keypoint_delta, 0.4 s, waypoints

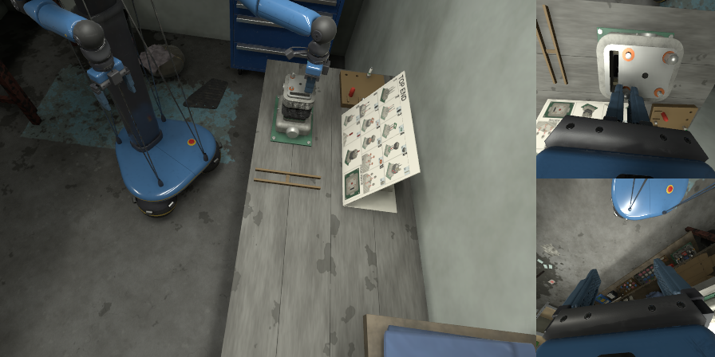R -422 853 797, 8 99 -6, 59 0 81, 94. L 210 833 873, 0 100 0, 22 0 97, 13. Base. Camera 1046, 7 86 51, 100 -8 0

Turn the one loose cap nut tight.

L501500499510501476488501524 B500500500
